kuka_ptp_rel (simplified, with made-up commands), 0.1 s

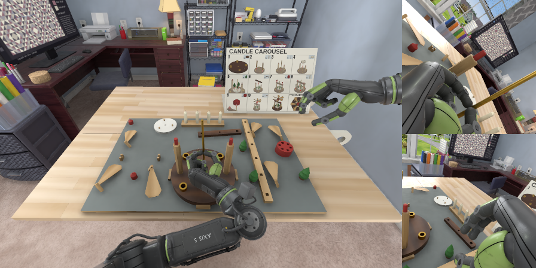R joints 68 74 -48 93 -50 65 159, 470 -285 239, -3 55 -84, 72 59 37, 27, tips 15 26 124, 24 68 125, 7 68 126, -10 40 66, -22 39 59. L joints 29 -7 -71 97 -75 -114 160, 451 -7 125, 100 0 6, 0 -100 4, 0, tips 19 -37 106, 19 -53 108, 6 -45 63, -10 -43 56, -22 -42 51. Torso joints 425. Base. Head 0 42. Camera 105 -3 502, 74 0 -67, 0 -100 0

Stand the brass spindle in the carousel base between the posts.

R: GRIP(26.1)
L: PTP_REL {A1 -0.10, A2 0.09, A3 0.00, A4 -0.10, A5 0.02, A6 0.07, A7 0.22}
